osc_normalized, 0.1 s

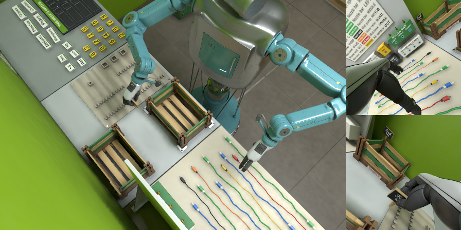R 514 -194 166, 0 0 -100, 99 -16 0, 3, tips 15 39 124, 24 56 125, 7 57 125. L 407 389 220, 0 0 -100, -100 0 0, 96, tips 15 12 123, 21 -106 124, 4 -106 125. Base. Camera 868 335 1476, -30 -24 -92, -64 77 0

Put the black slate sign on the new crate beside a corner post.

[-0.009, 0.142, 0.021, 0.000, 0.000, 0.000, 1.00, 0.000, 0.000, 0.000, 0.000, 0.000, 0.000, 0.000, 0.000, 0.000, 0.000, 0.000, 0.000, 0.000, 0.000, 0.000, -1.00, 0.000, 0.000, 0.000, 0.000, 0.000, 0.000, 0.000, 0.000, 0.000, 0.000, 0.000, 0.000]
